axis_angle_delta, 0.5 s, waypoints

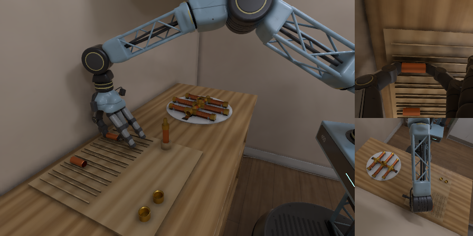R 913 96 34, -1 1 -100, -99 16 1, 47, tips 0 -37 176, 30 115 166, 0 33 178, -30 115 165. Base. Camera 498 631 437, 25 -85 -47, -96 -29 1

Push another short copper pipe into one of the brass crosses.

position: -2.6 -5.9 3.2; rotation: 0.00 0.00 -1.00 25.7; gripper: 3.2; thumb: 0.0 1.6 -0.4; index: 0.0 -0.9 0.6; middle: 0.0 -2.2 -0.6; ring: 0.0 -0.8 0.6
base: 0.0 0.0 0.0
